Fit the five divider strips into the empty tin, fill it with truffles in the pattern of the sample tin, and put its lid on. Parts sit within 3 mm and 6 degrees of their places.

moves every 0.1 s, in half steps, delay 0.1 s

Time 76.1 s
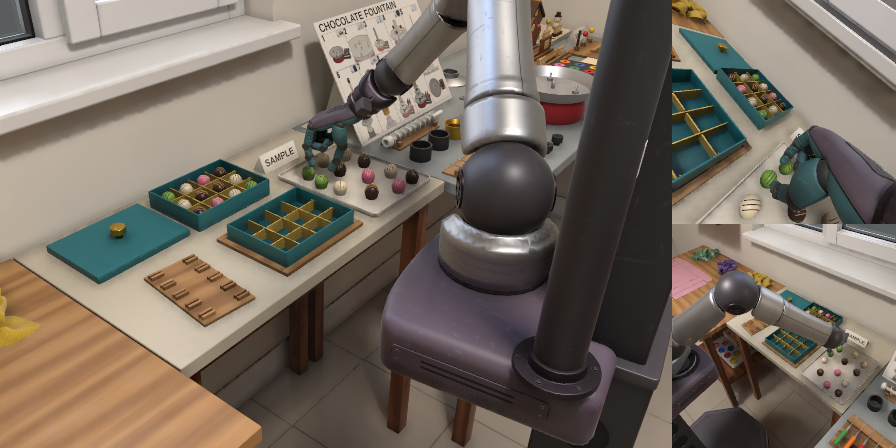C531 R494650560489599498405490530015t515526625i515567625m506544574r490540566l478539560e555542498

R502538499
R502538499
R503526498
hold
hold
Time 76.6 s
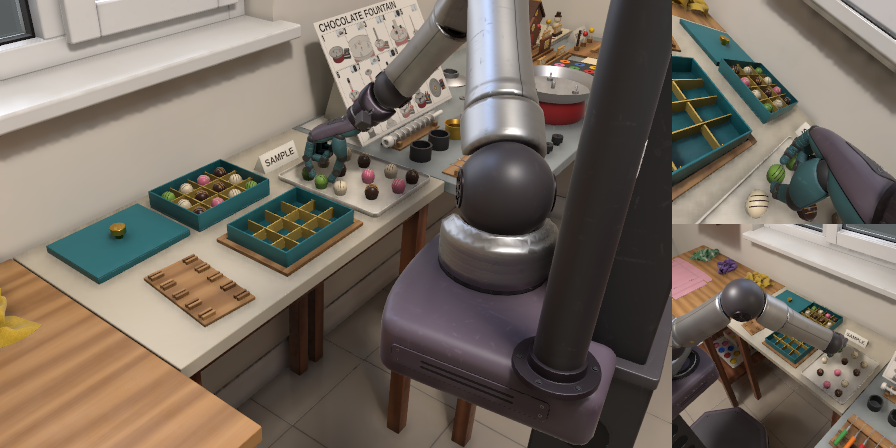C531 R494657560489599498405490530015t515526625i515567625m506544574r490540566l478539560e556546501

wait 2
Rt500506500i500495500
hold
Rt500506500i500495500
Rt500503499i500496499l501500499
Rt501506498i501493498m500500497r500501498l501500497
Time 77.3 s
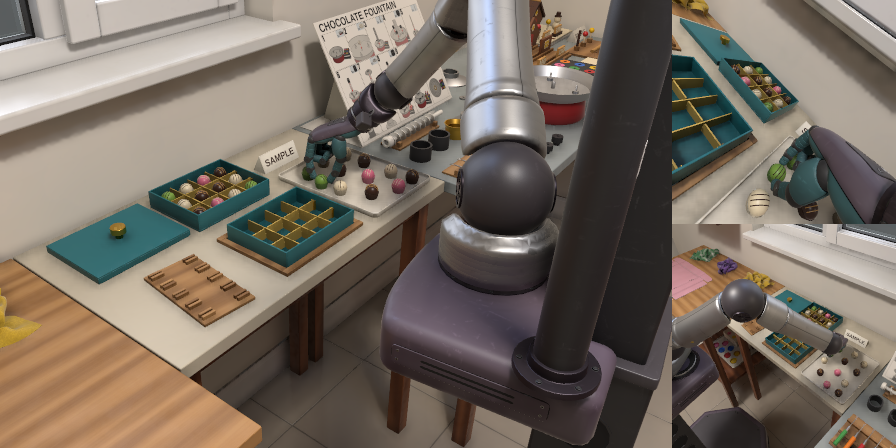C531 R494657560489599498405490530011t515529625i515565626m506544574r490540566l478539560e556546501

Rr500500497
Rt501508498i501492498m500500497r500500497
Rm500500497r500500497l500500497
R500494497e494496499
R500492497m500500497r500501497e495494496
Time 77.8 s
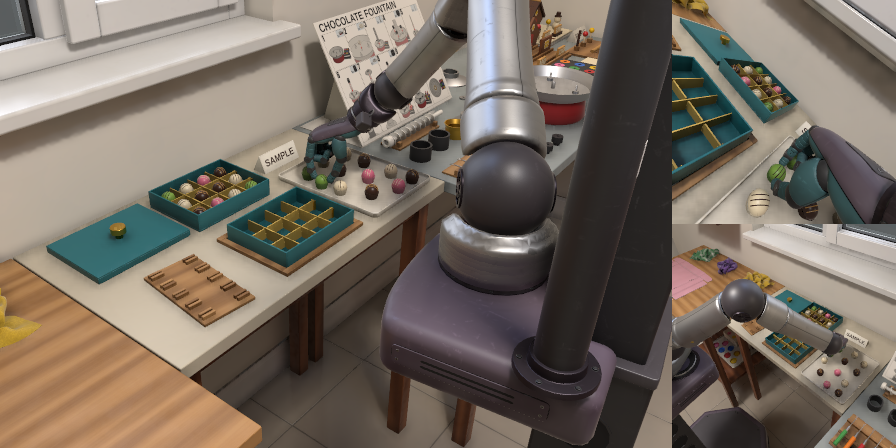C531 R494657560489599498405490530010t515529624i515563625m506544571r490540563l479539557e556546501

R500486497m500500497l500501498e494490495
R500482497e497488492
R500468497e495480486
R500452497e494470479
R490440483501496502500e490460470
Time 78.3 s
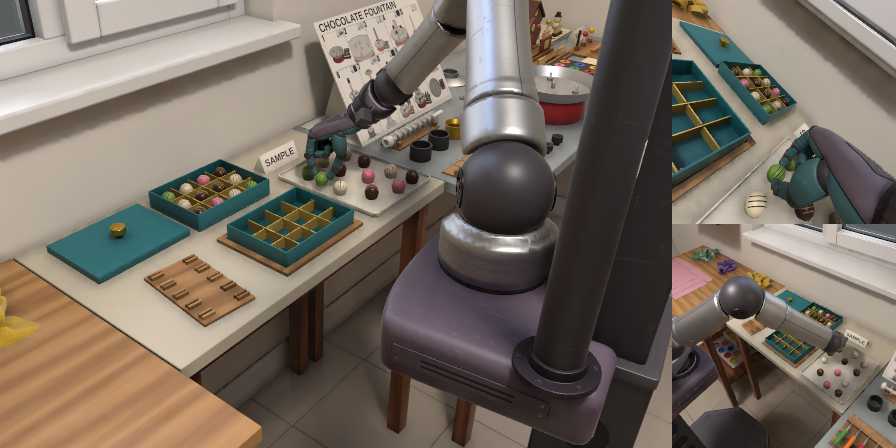C531 R494654560489599498405490530010t515529624i515563625m506544567r490541560l479540554e555544500

R471440454501490502500e488454464
R450454423500482500500
R436476398500478500500
R430492387500474500500
R427502382500474500500
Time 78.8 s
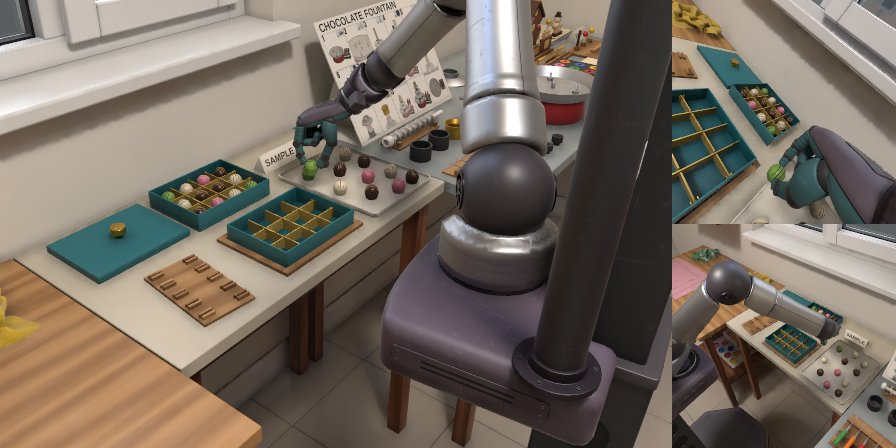C531 R487645550488599498403489523010t515529624i515563625m506544567r490541560l479540554e552536493

R426504381500474500500
R424506379500474500500
R426506381500474500500
R425506384500474500500
R434504395500476500500
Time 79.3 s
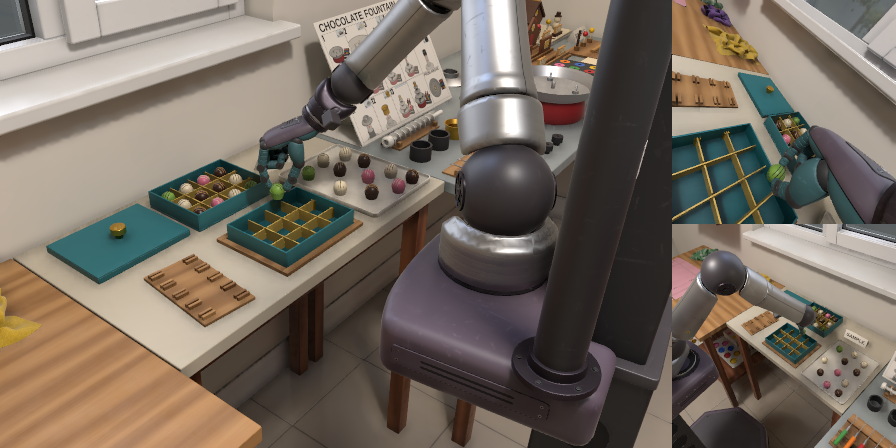C531 R472646526489599496401489504010t515529624i515563625m506544567r490541560l479540554e548533490

R447504412500480500500
R464502439
R482500469500494500500
hold
hold
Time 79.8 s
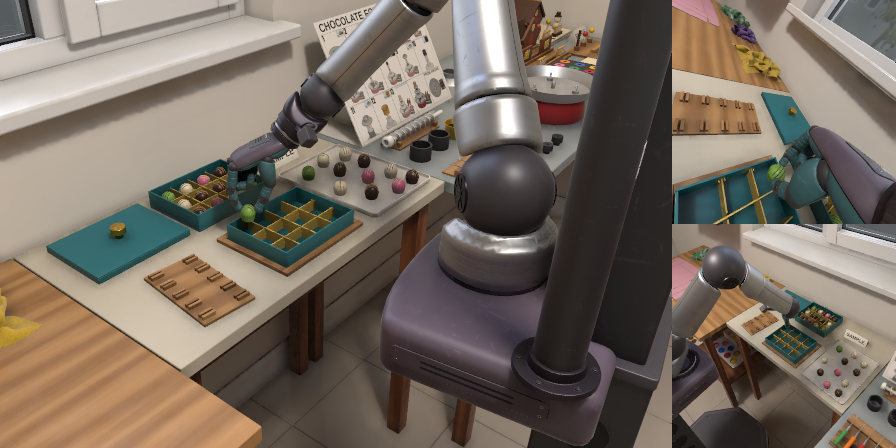C531 R461647510490599495401490492009t515529624i515563625m506544567r490541560l479540554e544532490

hold
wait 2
Rt499508498m500500499r499501499
hold
hold
R500514497e494508509
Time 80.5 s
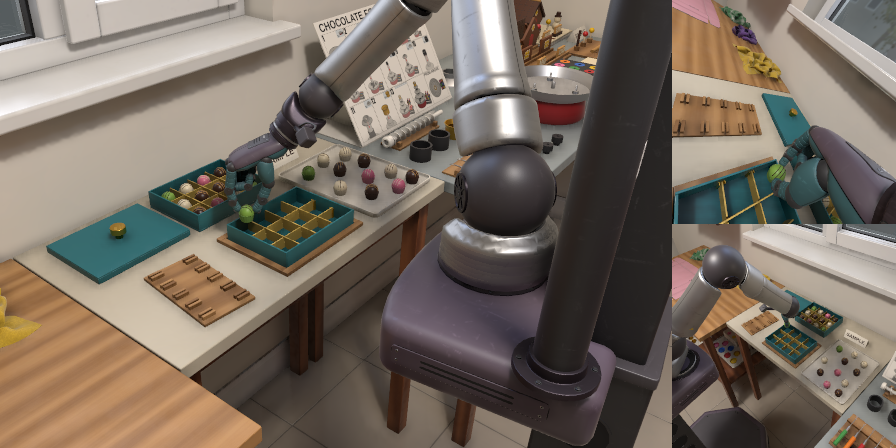C531 R461647510490599494401490492009t514529624i515563625m506544566r490542559l478540554e543532490

R500528497e496520521
R500544497e497532530
R502546499e502538533
R502540499t502507499e502534529
R502528499e501526522
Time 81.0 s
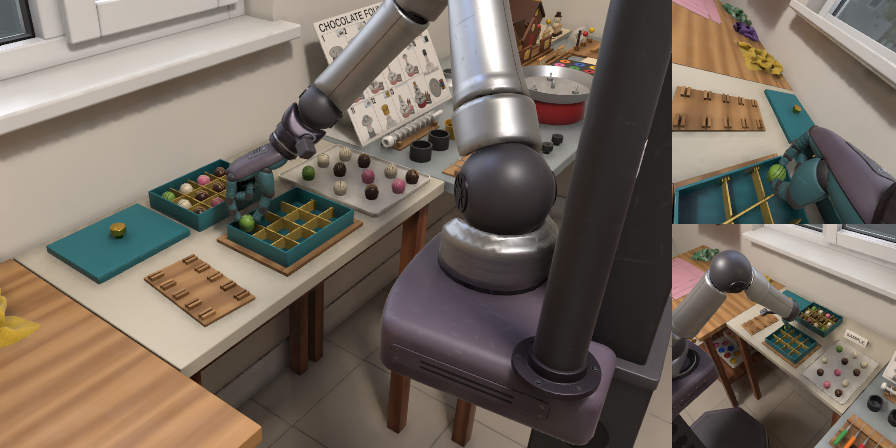C531 R461653509490599494401490492009t514530624i515563625m506544566r490542559l478540553e543536494

R502516499e500516513
Re499508506
hold
hold
R500500497t500506499i501495499
Rt500502500i500498500
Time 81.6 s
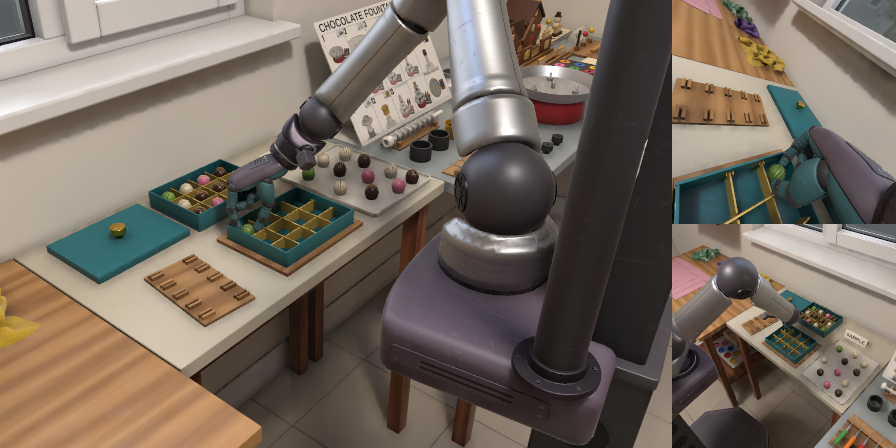C531 R461657510490599494401490492009t515530625i515563625m506544566r490542559l478540553e543539496

Rt500499500i500501500
R502498499t500497500i500503500
R502496499
R502488499
R503470500
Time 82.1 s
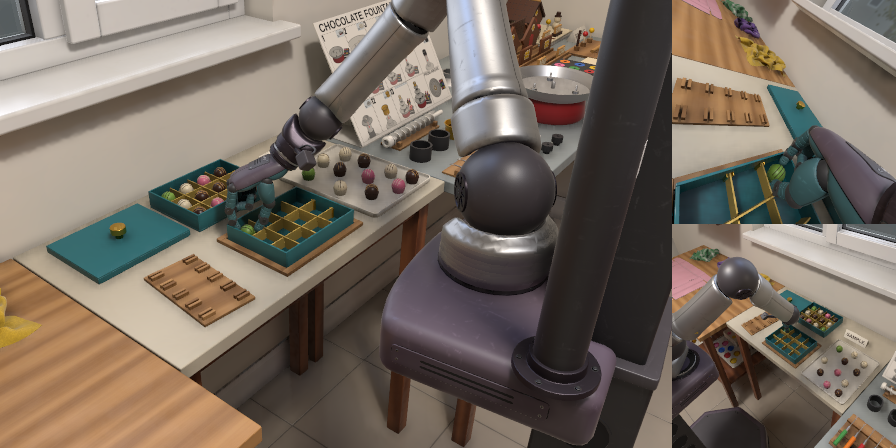C531 R461657509490599494401490492013t515527625i515566626m506544566r490542559l478540553e543539496

R508452504498502501500
R530450527497510500500m500500502r500500502l500500501
R556460555494518499500i500499500l500500502
R580478583494526499500m500500502
R592492596493530498500t501501500m500500502r500500502l500500502e535494496
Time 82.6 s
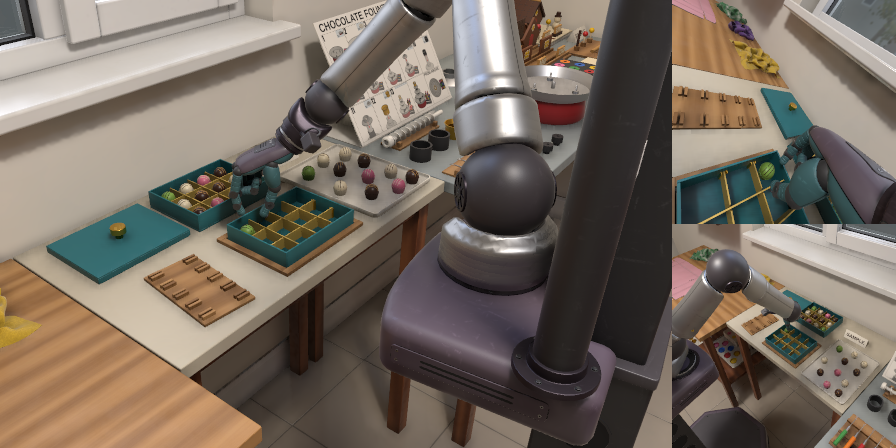C531 R464649513490599494401490496014t515527625i515567626m507544567r490542560l478540554e545534491

R597502600493532498500m500500502r500500502e532502503
R597504600493532498500m500500502r500500502l500500502e529506506
R599506598493532498500m500500502r500500502e530512510
R599506598493532498500m500500502r500500502l501500502e528514511
R599506598493532498500m500500502r500500502e524518515
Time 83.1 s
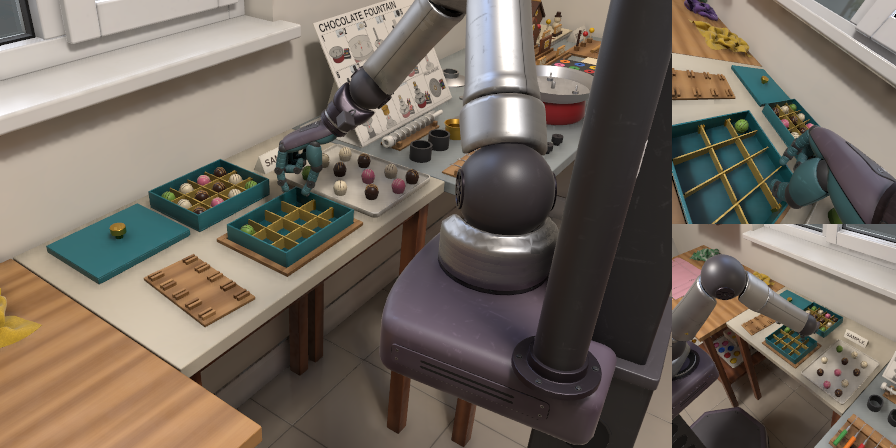C531 R484649533489599491402491518013t515527625i515566626m507544570r490542563l478540557e553534492

R595506596493530498500m500500502
R580504580494524499500m500500502r500499501l500499501
R561502562496520498500m500500502
R536502535r500499501
hold
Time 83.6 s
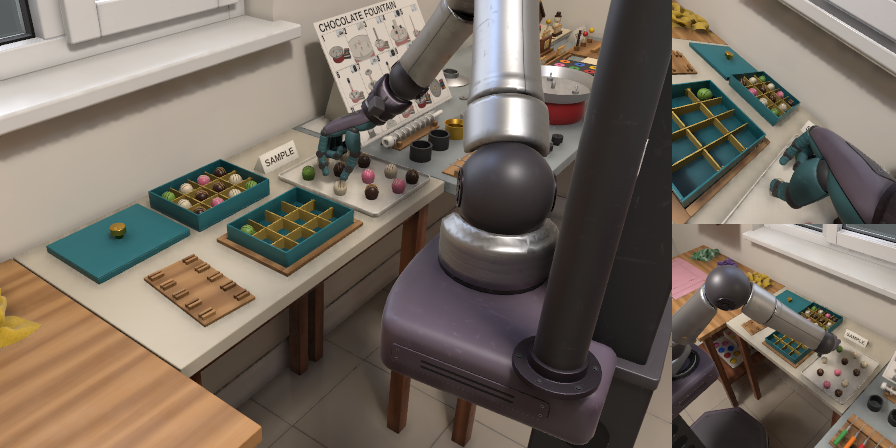C531 R502650552488599488408494538012t515527625i515566626m507543573r490541565l478539559e557538495

Rl501500500
hold
hold
R500512497t500498500i500502500
R500524497
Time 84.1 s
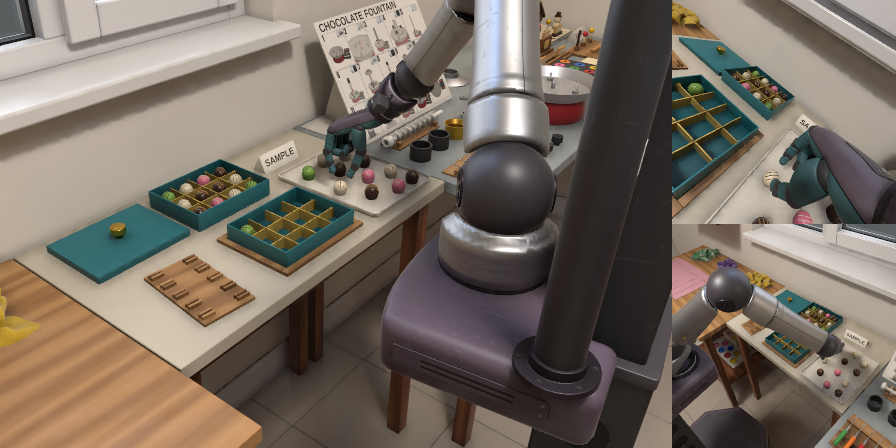C531 R504650554489599488409495540012t515527625i515566626m507543574r490540566l479539559e557538495

R500536497
R500536497
R500526497t500500499
hold
hold
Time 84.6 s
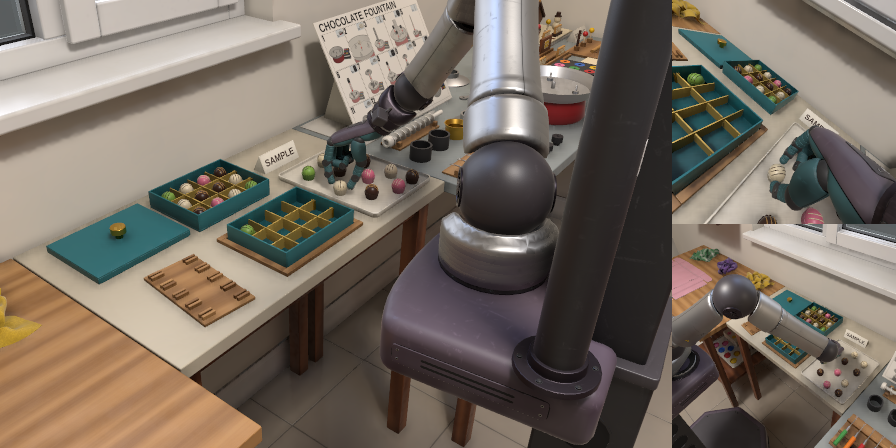C531 R504657554489599488409495540015t515526625i515568626m507544574r490540566l479539559e558542498

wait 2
Rt500504500i500494499
Ri500494500
Ri500494500
Rt500501500i500498499
Rt500505499i501495498m500500498r500500498l500500498
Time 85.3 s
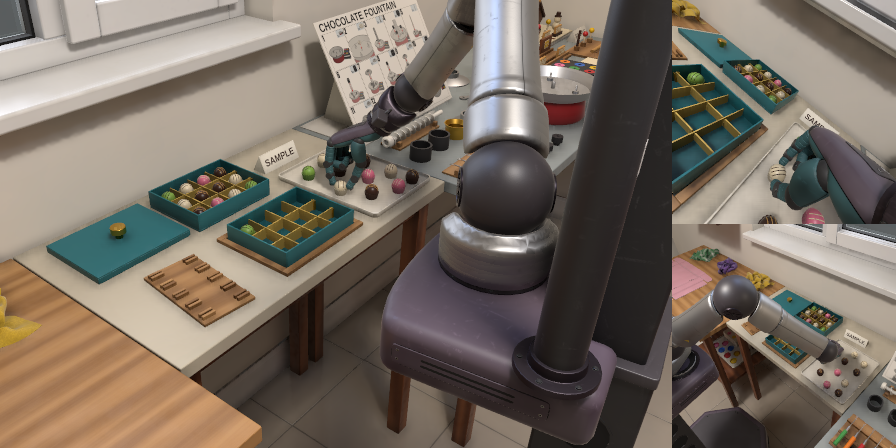C531 R504657554489599488409495540012t515527624i515564626m507544574r490540566l479539559e558542498

Rm500500497r500500497
Rt500507499i501494499l501500497
R500496497m500500497r500500497
R500494497m500500497r500500497l501501498
R500492497m500500497l500500498
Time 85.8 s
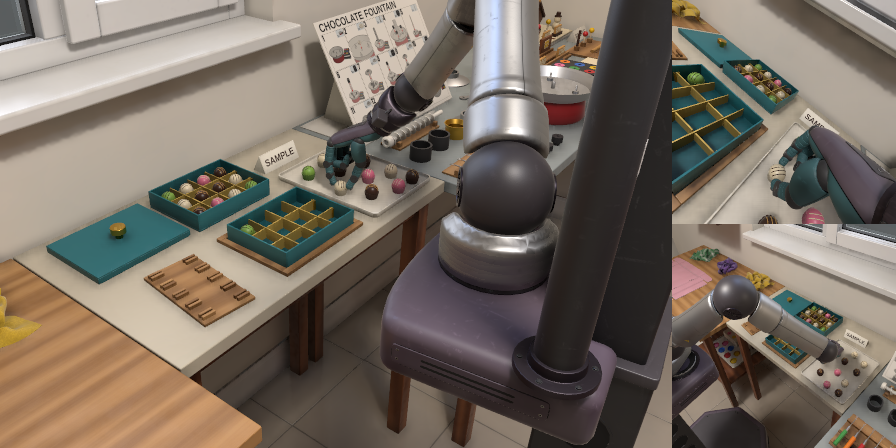C531 R504657554489599488409495540010t515528625i516563626m507544570r490540562l479539556e558542498

R502486499
R502480499m500500498r500501498l500501498
R500468497
R500454497
R490442483500496500500
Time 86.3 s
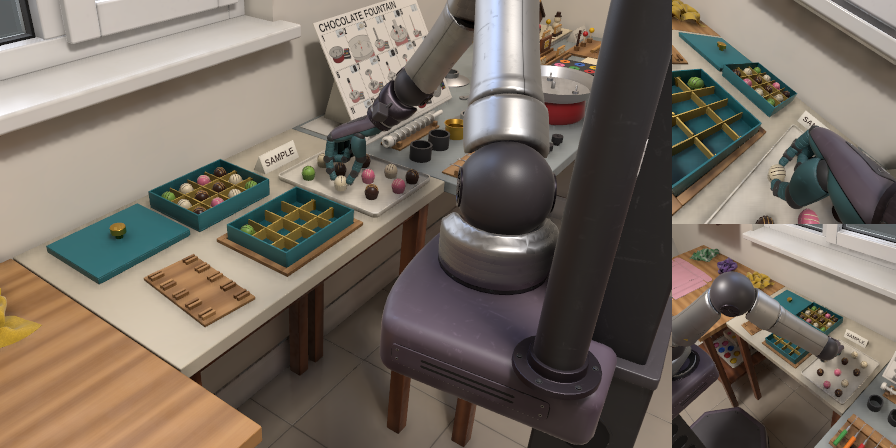C531 R504653554489599488409495540010t515528625i516563626m507544567r490541559l479541553e558540497

R473438458500490500500
R453450428500484500500
R438470404500478500500
R430488390500474500500
R426498385500472500500
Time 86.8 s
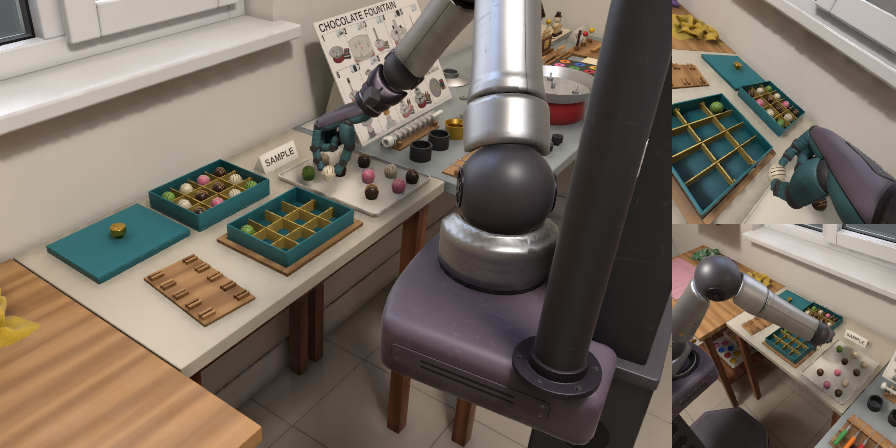C531 R496644542490599487405495532010t515528625i516563626m507544567r490541559l479541553e556532490

R425500384500472500500e472480479
R425502384500472500500e468482481
R425502384500472500500
R425502384500472500500t501506498
R430508390500474500500
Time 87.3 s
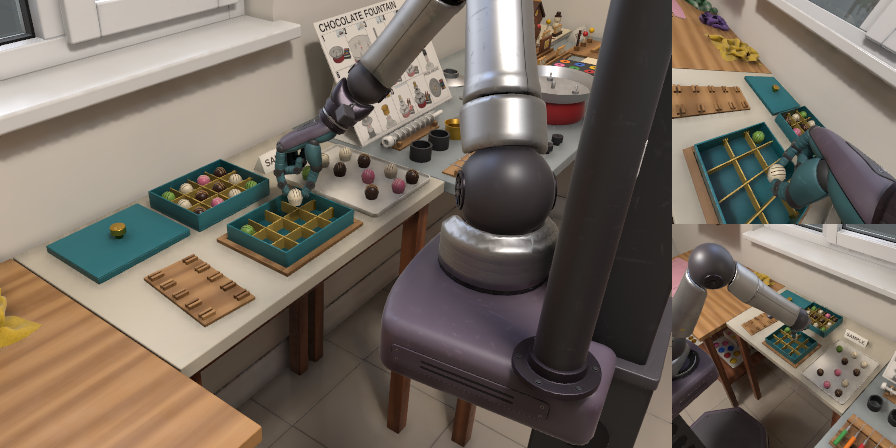C531 R480644519493599485401495512010t515529625i516563626m507544567r490541559l479541553e550528486

R438520401500478500500
R455540426500484500500
R473558458
R490560483498496501500
R499548496
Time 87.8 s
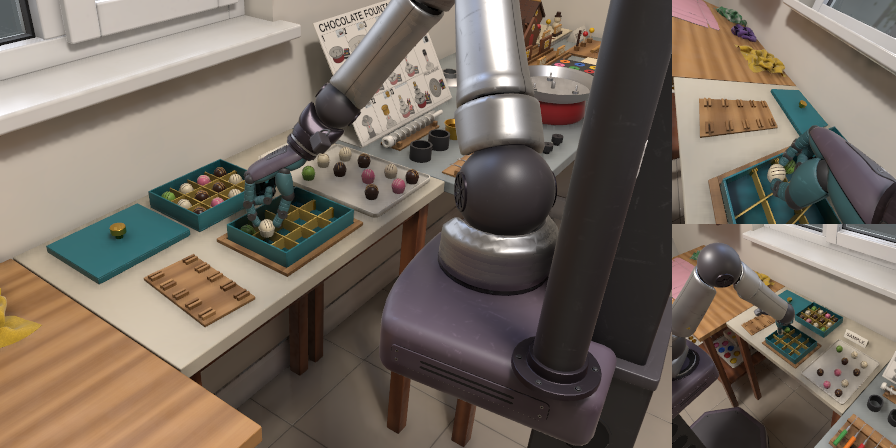C531 R470652503495599485400495499010t515529624i516563626m507544567r490541559l479541553e545530488

R502530499
hold
hold
hold
hold
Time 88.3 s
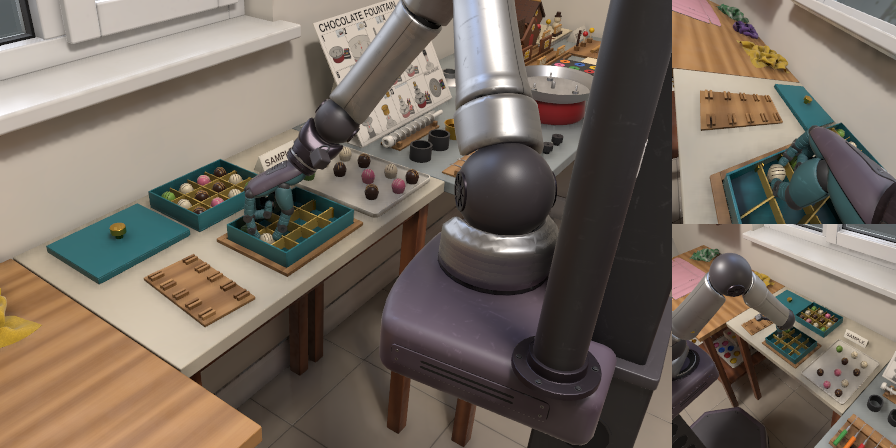C531 R470657503495599484400495499010t515529624i516563626m507544567r490541559l479541553e546536493

hold
R502500499t501503499i500497499
Rt500499500i500500501
Rt500498500i500502500
R502498499
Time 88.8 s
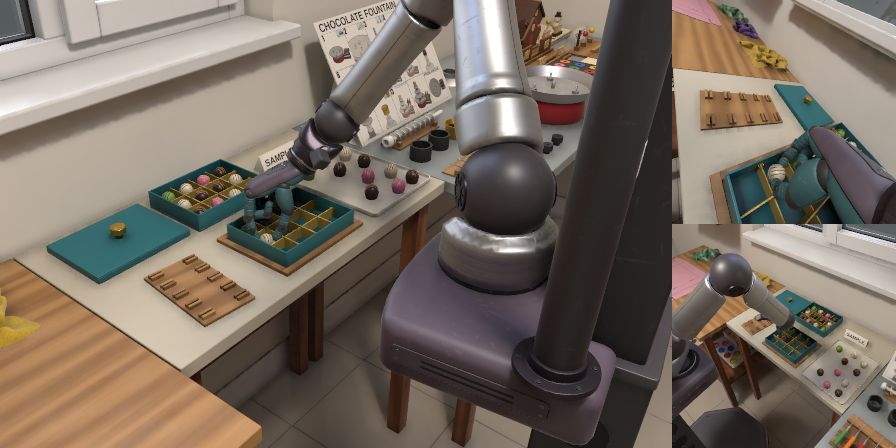C531 R470657503495599484400495499011t515529624i515564626m507544567r490541559l479541553e546536494

R502496499
R502490499
R502472499
R507454502
R527448522500506500500t500500501i500501500m500500502r500500502l500500502
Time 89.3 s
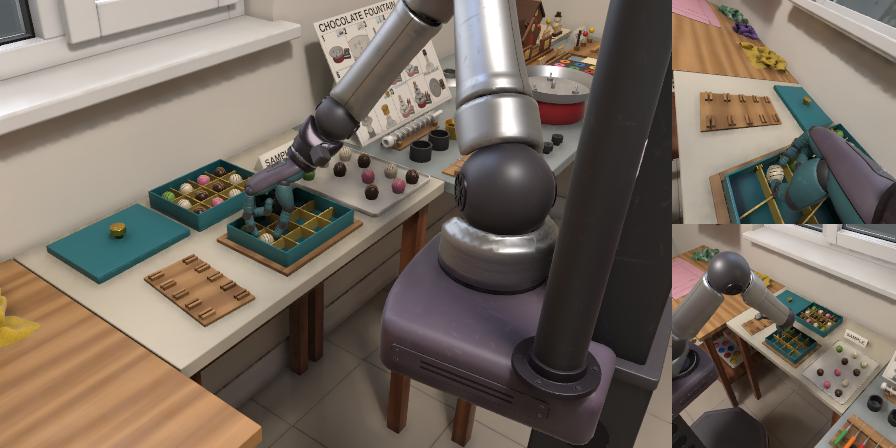C531 R470655503495599484400495499012t515528624i516565626m507544567r490541559l479541553e546535493

R552454546499514498500r500500503l500500503e517462462
R576472571498522497500r500500504
R588488584496526498500i499500500m499500502
R596500591496526498500r500500502l500500502
R598504591496526498500m500500502r500500502
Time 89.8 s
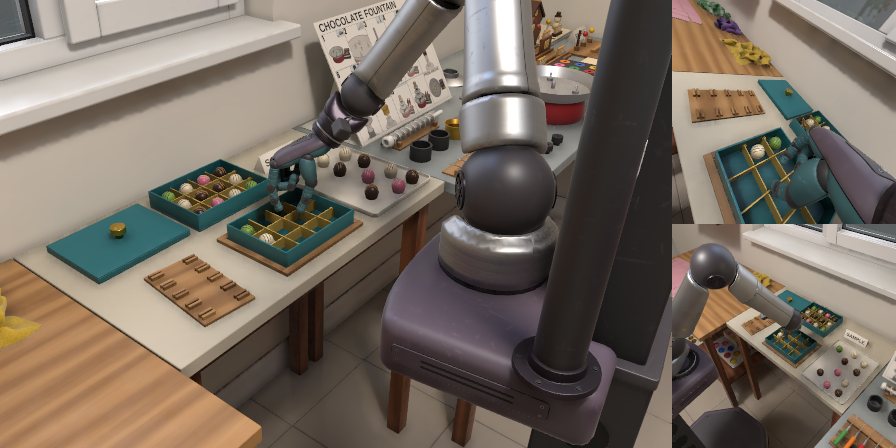C531 R482648514494598483401496511013t515528625i515566626m506544569r490541563l478541556e549528486

R600506590498526497500m500500502r500500502
R598506591498526497500m500500502l500499501
R598504591498526497500m500500502r500499501
R598504591496528498500m500500502
R597504590496528498500m500500502l501499501
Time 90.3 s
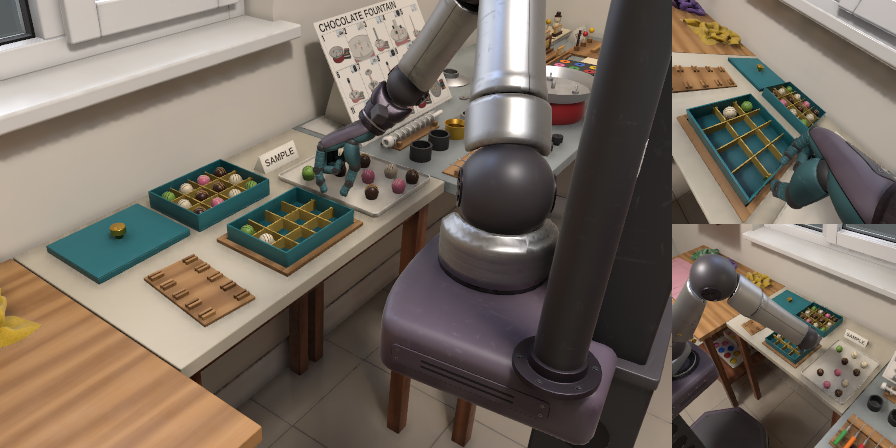C531 R502649533492598482404498529012t515528625i515567626m506543572r490540566l478540558e557531488

R592504586497526500500m500500502
R578504571499520498500
R561502554499516498500
R536500531
hold
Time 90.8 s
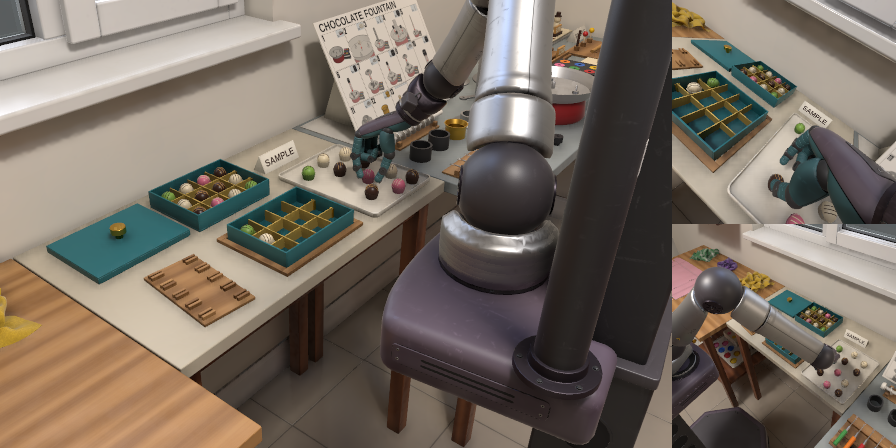C531 R518650549490598481410499544012t515528625i515566626m507543574r490540566l479539559e563535492

hold
hold
hold
R499512498t500498500i500501500e494506505
R499526498
R499538498
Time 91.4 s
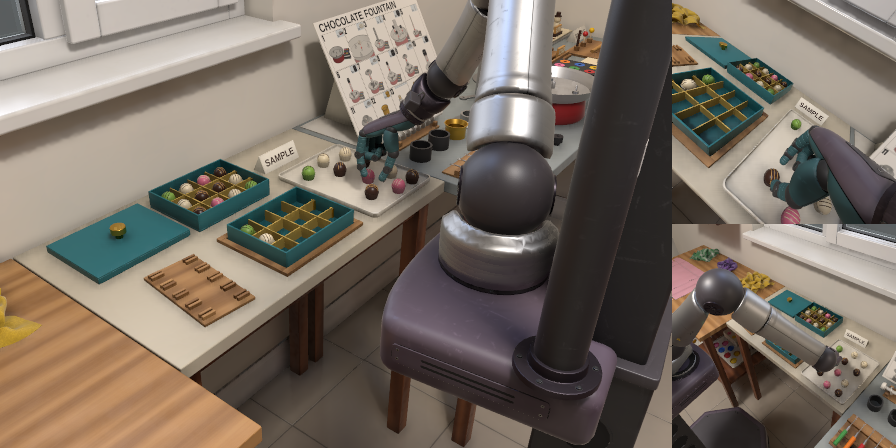C531 R520651550490598482411500545013t515527625i515567626m507543574r490540566l479539559e563536492

R500538497502502499500
R500528497
hold
R500504497500500500500
hold
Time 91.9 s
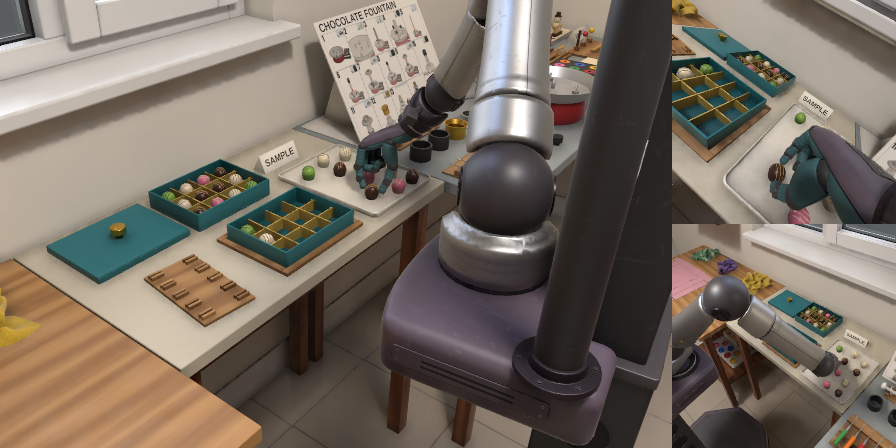C531 R520657550491598482411500546015t515526625i515567626m507543574r490540566l479539559e563539495

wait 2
Rt500507500i500494500
hold
Rt500507500i501493500
Rt500504498i501495498
Rt500507497i501492497m500500497r500501498l500500498
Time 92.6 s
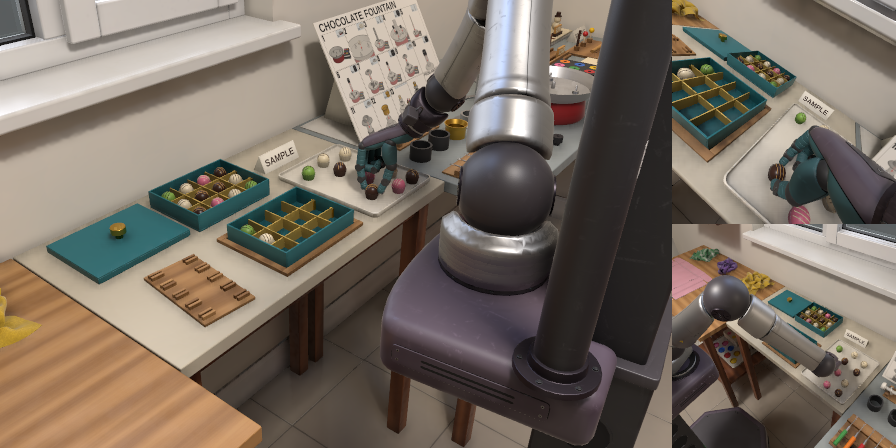C531 R520657550491598482411500545010t515529625i515565626m507543574r490540566l479539559e563540495

Rr500500497
Rt501510498i501492498m500500497l501500497
R499496498t501509499m500500497r500500497
R499494498m500500497r500500497l500501498
R499492498
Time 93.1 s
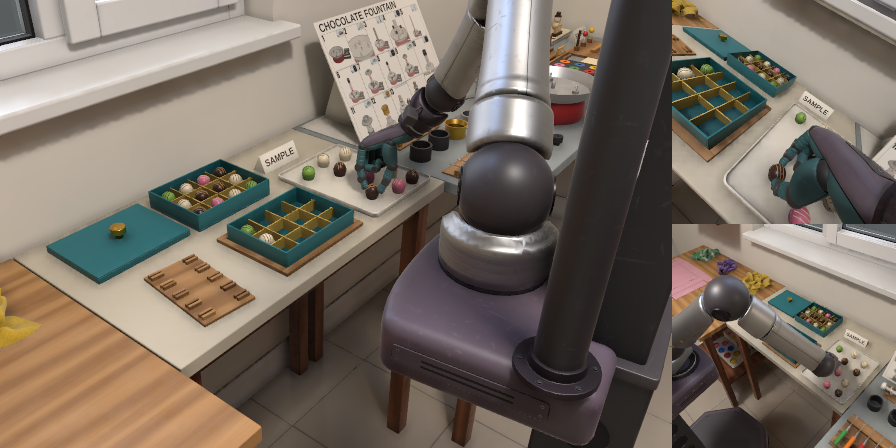C531 R520657550491598482411500546009t515529625i515564626m507543571r490540563l479539556e563540495

R502486499m500500497r500501498l500501498
R500482497
R500468497
R499450496
R487438480500494500500
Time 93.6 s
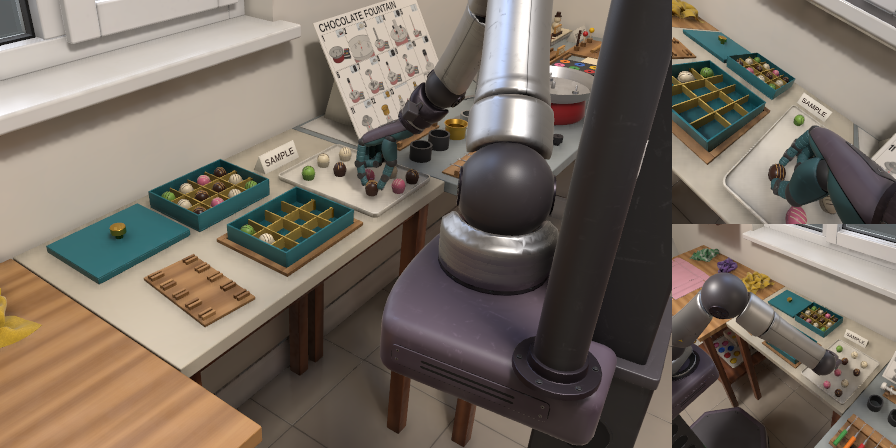C531 R519654550491598482411500546009t515529625i515564626m507544567r490541560l479540554e563538494

R466438451500488500500
R443454420500478500500
R424472399500472500500
R416488388500470500500
R412498383500468500500
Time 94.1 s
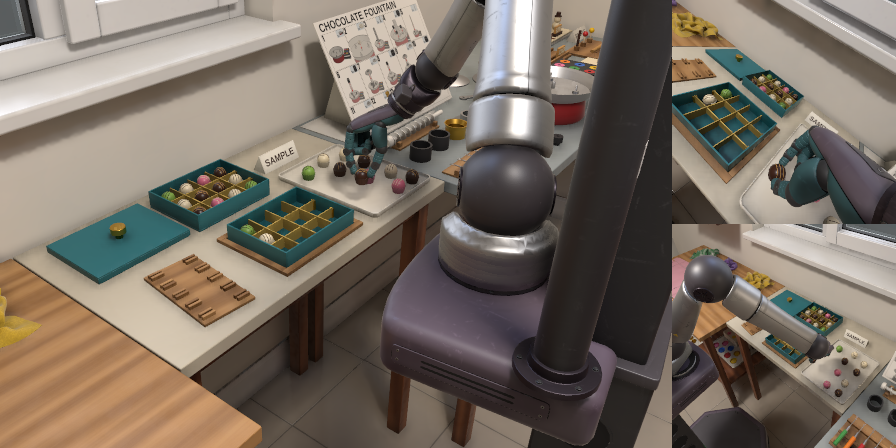C531 R512644540493598481407500537009t515529625i515564626m507544567r490541560l479540554e559529486

R414500382500468500500
R413502380498468501500
R413500380500468500500
R413502380500468500500
R416506385500468500500e457492492
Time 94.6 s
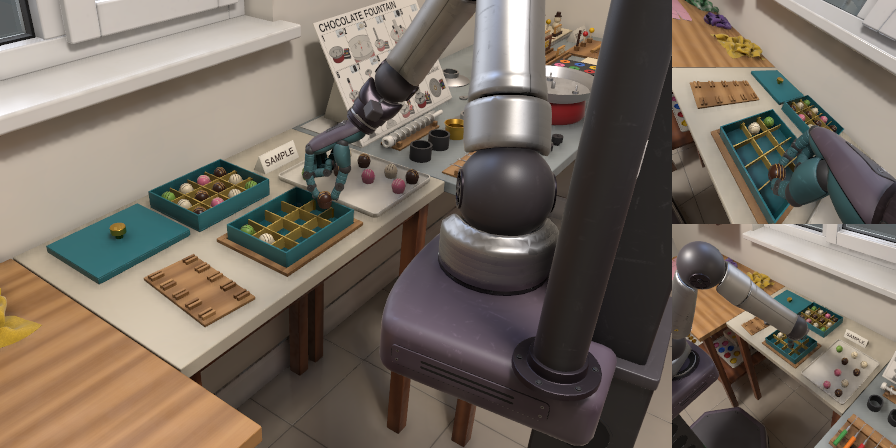C531 R494644516497598480401500515009t515530625i515564626m507544567r490541560l479540554e554525482

R421516392498470501500e455502504
R439536416498478501500e464518522
R463558448e478538544
R486564478500494500500e492546553
R498554494t502509498m500501500r499501499e499540546
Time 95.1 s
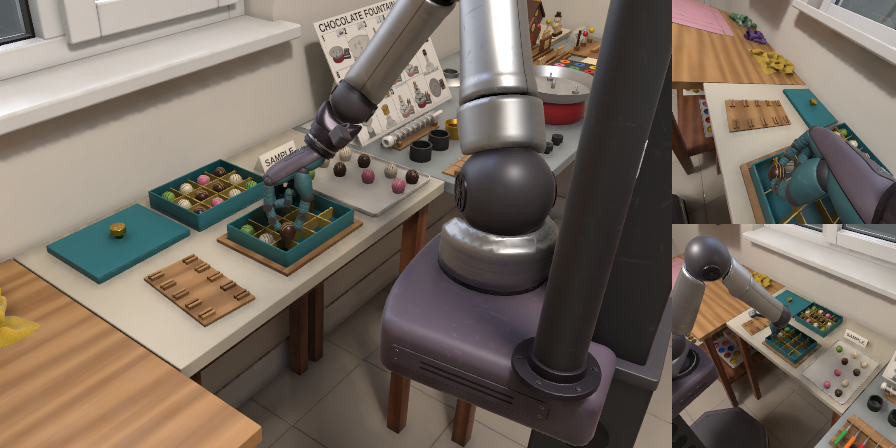C531 R479649496501598479400500496009t515530625i515564626m507544567r490541560l479540554e546526484

R502534499
R502516499
hold
hold
hold
